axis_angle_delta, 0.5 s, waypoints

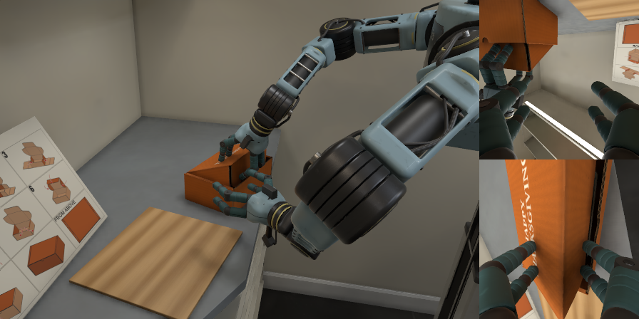R 529 -20 976, 47 -8 -88, -87 12 -48, 56, tips 19 -36 131, 19 37 131, -19 36 131, -19 -36 131. L 457 154 1015, 87 -49 -2, 49 87 -1, 81, tips 19 48 131, 19 -49 131, -19 -49 131, -19 49 131. Base. Camera 176 860 1463, 32 -83 -45, -93 -38 3

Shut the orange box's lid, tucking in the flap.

right position: -0.5 0.0 -0.4; rotation: 0.00 -0.99 0.17 2.7; gripper: 6.8; thumb: 0.0 -0.5 0.0; index: 0.0 0.5 0.0; middle: 0.0 0.5 0.0; ring: 0.0 -0.5 0.0
left position: 0.0 0.0 0.0; rotation: 0.99 0.15 -0.06 0.1; gripper: 8.1; thumb: 0.0 0.0 0.0; index: 0.0 0.0 0.0; middle: 0.0 0.0 0.0; ring: 0.0 0.0 0.0
base: 0.0 0.0 0.0
